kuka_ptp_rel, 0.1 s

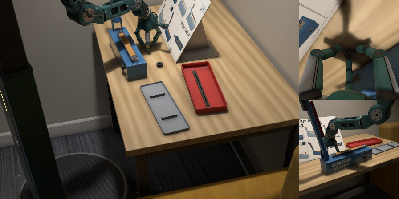R joints -12 15 70 -10 -46 -159, 521 92 19, 0 6 -100, -100 5 1, 44, tips 0 -31 152, 26 15 153, -26 15 153. Torso joints 812. Base. Camera -358 -1425 1056, 39 69 -61, 85 -53 -5

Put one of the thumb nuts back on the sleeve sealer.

GRIP(41.8)
SET_thumb({thumb_x 0.0, thumb_y 3.4, thumb_z -0.1})
SET_index({index_x -3.8, index_y -2.0, index_z -0.2})
SET_middle({middle_x 3.5, middle_y -2.4, middle_z -0.2})
